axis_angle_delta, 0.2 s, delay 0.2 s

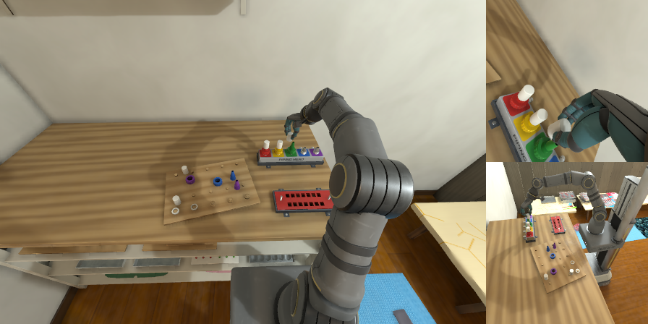R 587 -47 149, 1 2 -100, 95 32 1, 14, tips 12 26 104, 20 53 105, 5 53 105. Base. Camera 21 156 583, 70 -2 -72, -3 -100 0

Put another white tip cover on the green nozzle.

position: 0.9 -2.5 -1.5; rotation: -0.62 -0.67 -0.41 0.2; gripper: 0.0; thumb: 0.2 1.9 -0.7; index: -0.1 -0.9 -0.3; middle: -0.1 -0.8 -0.4
base: 0.0 0.0 0.0
